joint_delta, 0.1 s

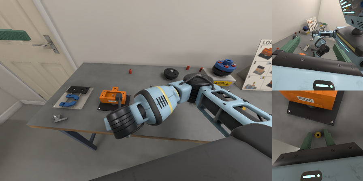R joints 103 15 -92 123 -136 96 97, 418 16 17, 51 11 -85, 16 -99 -2, 40. L joints 81 42 -9 104 -47 80 -33, 439 198 375, -11 -99 -7, -99 11 -1, 110. Torso joints 401. Base. Head -14 47. Camera 193 -19 445, 66 -16 -73, -24 -97 0

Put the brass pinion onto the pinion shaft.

R500500500500500500500460 E500500
